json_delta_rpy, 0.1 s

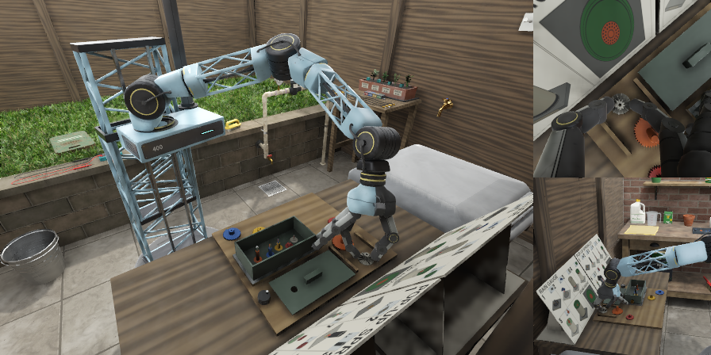R 872 157 900, 23 -30 -92, -82 -57 -2, 25, tips 0 -25 176, 30 125 157, 0 23 178, -30 123 159. Camera 1068 -360 1434, -63 57 -52, 69 73 -3

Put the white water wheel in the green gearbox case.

{"arm": {"grip": 0.09, "thumb": {"thumb_x": 0.0, "thumb_y": 1.7, "thumb_z": 0.0}, "middle": {"middle_x": 0.0, "middle_y": -1.7, "middle_z": 0.0}}}
